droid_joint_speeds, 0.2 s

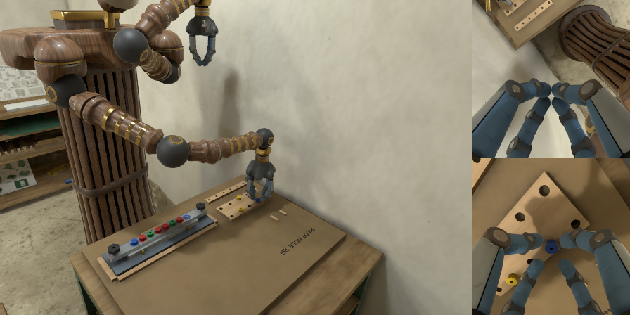R joints -7 71 -88 70 72 -85 89, 627 244 78, 0 0 -100, 98 -19 0, 41, tips 0 -31 179, 30 0 179, 0 30 178, -30 0 179. L joints -62 107 31 135 -148 -112 -6, 289 254 621, 0 0 -100, 0 -100 0, 10, tips 0 14 179, 14 0 178, 0 -15 179, -14 0 178. Torso joints 416. Base. Camera 1169 -782 867, -49 74 -46, 82 57 4

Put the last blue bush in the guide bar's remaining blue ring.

[0.00, -0.04, -0.01, -0.04, -0.03, 0.03, -0.03, 0.83, 0.000, 0.025, 0.000, -0.025, 0.000, 0.004, 0.000, -0.021, 0.000, 0.024, 0.000, 0.000, 0.00, 0.00, 0.00, 0.00, 0.00, 0.00, 0.00, 0.95, 0.000, 0.000, 0.000, 0.000, 0.000, 0.000, 0.000, 0.000, 0.000, 0.000, 0.000, 0.000, 0.000, 0.000, 0.000, 0.00]
